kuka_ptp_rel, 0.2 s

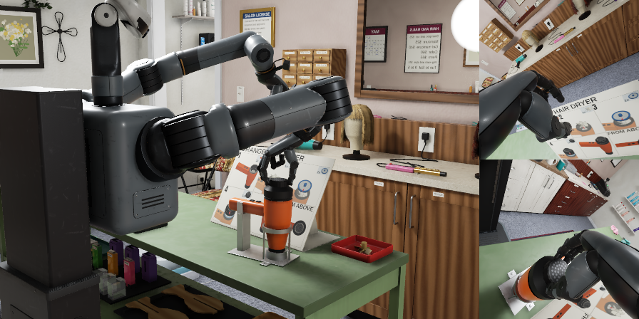R joints 95 56 -85 87 141 -75 -79, 539 -74 1053, 2 1 -100, -52 85 0, 45, tips 17 16 123, 26 77 125, 6 78 124, -14 43 56. L joints 105 39 -74 49 -104 80 -135, 712 62 1219, 0 0 -100, -98 -21 0, 23, tips 17 -19 123, 26 -74 125, 6 -44 75, -13 -40 67. Torso joints 659. Base. Camera -611 -954 1373, 73 66 -18, 67 -75 0

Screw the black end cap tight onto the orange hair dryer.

R: PTP_REL {A1 3.06, A2 7.88, A3 -5.13, A4 12.13, A5 -5.19, A6 17.73, A7 22.30}
R: GRIP(30.4)
L: PTP_REL {A1 -0.03, A2 -0.23, A3 -0.05, A4 -0.22, A5 -0.05, A6 -0.06, A7 -0.02}
L: GRIP(23.9)
